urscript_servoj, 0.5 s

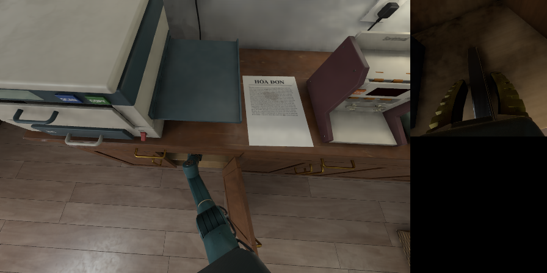R joints 0 26 -8 27 -82 -27 -72, 505 -112 347, 58 -44 -68, -61 -79 0, 51. Torso joints 17. Base. Camera 249 -26 1189, 32 -17 -93, -47 -88 0
servoj([0.0005, 0.4505, -0.1458, 0.4738, -1.4240, -0.4659, -1.2544])
rq_move(114)
set_torso([0.017])
set_base([0.000, 0.000, 0.0000])

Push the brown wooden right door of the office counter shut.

servoj([-0.0329, 0.3602, -0.0826, 0.5713, -1.2816, -0.5041, -1.3898])
rq_move(111)
set_base([0.000, 0.000, -0.0005])
